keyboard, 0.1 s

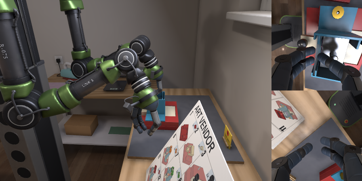R 17 380 560, -1 100 1, -74 -1 67, 16, tips 0 -17 145, 12 15 147, -12 16 147. L 45 378 826, -16 99 1, 98 16 -15, 4, tips 0 10 143, 12 -11 146, -12 -11 146. Base. Camera 506, -2 39 92, 100 5 0

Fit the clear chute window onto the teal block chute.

L> z5 thumb 0 0 1 index 0 -1 0 middle 0 -3 0
